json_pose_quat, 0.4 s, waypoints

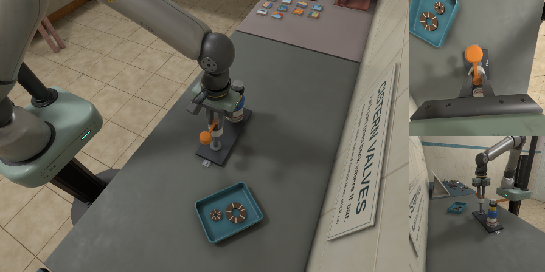R 537 300 150, 0 0 -100, -100 0 0, 20. Camera 712 -33 646, -30 46 -83, 87 49 -4
{"arm": {"position": [0.537, 0.300, 0.150], "rotation": [0.001, -0.706, 0.709, 0.000], "gripper": 0.020}}

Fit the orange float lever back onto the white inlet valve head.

{"arm": {"position": [0.537, 0.300, 0.134], "gripper": 0.000}}
